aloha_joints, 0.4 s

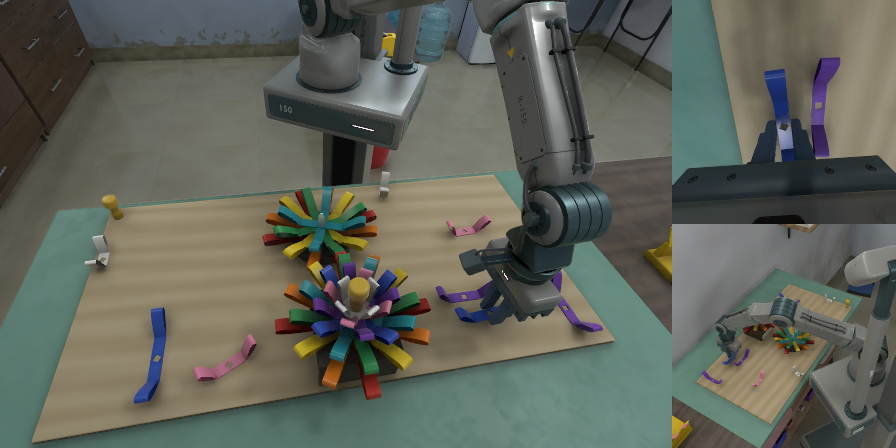R joints -57 62 -19 69 21 52 90, 501 470 39, 0 0 -100, -82 -57 0, 18. Torso joints 592. Base. Camera 866 318 545, -64 -22 -74, -36 93 4
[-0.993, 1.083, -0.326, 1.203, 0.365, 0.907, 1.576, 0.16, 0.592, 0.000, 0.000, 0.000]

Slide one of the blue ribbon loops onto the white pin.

[-0.958, 0.869, -0.309, 1.429, 0.302, 0.893, 1.377, 0.12, 0.592, 0.000, 0.000, 0.000]
